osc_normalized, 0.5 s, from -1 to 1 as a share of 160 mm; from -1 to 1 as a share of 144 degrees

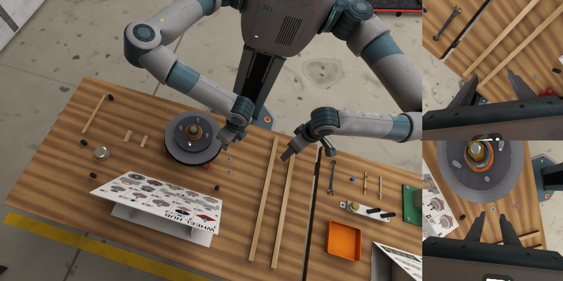R 546 -46 167, -1 -1 -100, -89 46 0, 39. L 506 200 178, 0 0 -100, 80 -60 0, 80. Base. Camera 932 -59 1044, -39 -6 -92, -29 95 6

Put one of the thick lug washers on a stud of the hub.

[0.006, 0.066, -0.506, 0.000, 0.000, 0.000, 0.39, -0.001, 0.002, 0.000, 0.000, 0.000, 0.000, -0.24, 0.000, 0.000, 0.000]
